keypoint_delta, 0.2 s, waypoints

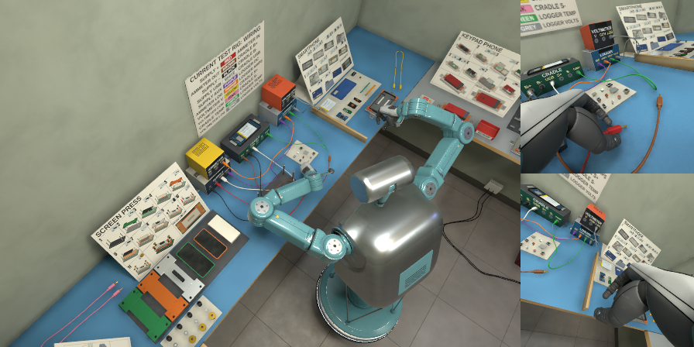R 541 1250 1043, -3 100 -2, -49 1 87, 11, tips 15 29 124, 15 65 125, 6 44 74. L 242 1455 915, 39 88 28, 60 0 -80, 11, tips 16 -28 124, 15 -65 125, 6 -43 74. Base. Camera 1474, -1 85 53, 100 1 0

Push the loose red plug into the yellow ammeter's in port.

R500500500498500504502500496t500500500i500500500m500500500 L506496501492505495485505501t500500500i500499501m500500500 B500500500
